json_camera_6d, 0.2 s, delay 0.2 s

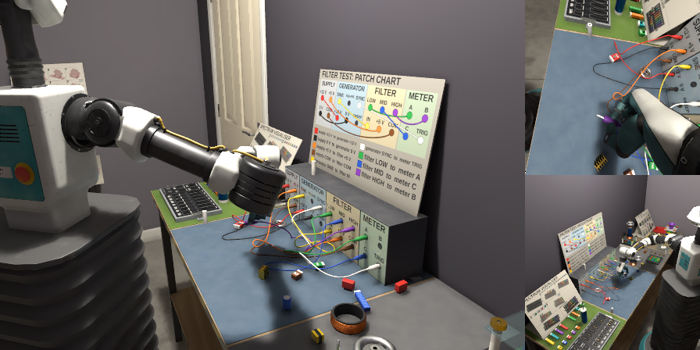R -34 152 1191, -20 98 -8, 7 10 99, 1, tips 18 34 107, 18 55 108, 6 45 63, -11 43 56, -22 42 51. Base. Camera 637, -3 -95 -32
{"arm": {"position": [-0.034, 0.152, 1.191], "rotation": [-0.977, -0.194, 0.092, 0.074, 0.100, 0.992], "gripper": 0.001, "thumb": [0.018, 0.034, 0.107], "index": [0.018, 0.055, 0.108], "middle": [0.006, 0.045, 0.063], "ring": [-0.011, 0.043, 0.056], "little": [-0.022, 0.042, 0.051]}, "base": [0.000, 0.000, 0.000]}

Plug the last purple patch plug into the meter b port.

{"arm": {"position": [-0.011, 0.129, 1.192], "rotation": [-0.854, -0.116, 0.508, 0.498, 0.102, 0.861], "gripper": 0.000, "thumb": [0.020, 0.053, 0.095], "index": [0.023, 0.037, 0.096], "middle": [0.006, 0.045, 0.063], "ring": [-0.010, 0.043, 0.056], "little": [-0.022, 0.042, 0.051]}, "base": [0.000, 0.000, 0.000]}
